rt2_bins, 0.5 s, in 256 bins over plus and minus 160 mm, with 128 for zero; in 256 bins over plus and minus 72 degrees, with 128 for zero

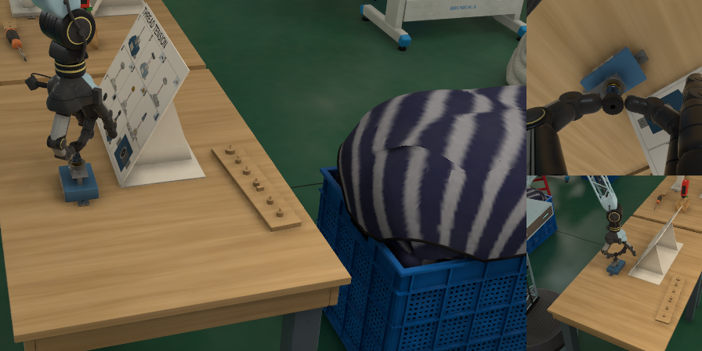R 592 158 94, 0 0 -100, 71 71 0, 27, tips 0 -27 158, 30 103 173, 0 23 160, -30 101 173. Camera 251 -1349 952, 40 76 -51, 90 -43 6

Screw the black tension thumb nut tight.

0 127 128 128 128 128 220 199 128 129 128 128 137 121 128 129 128 128 142 118
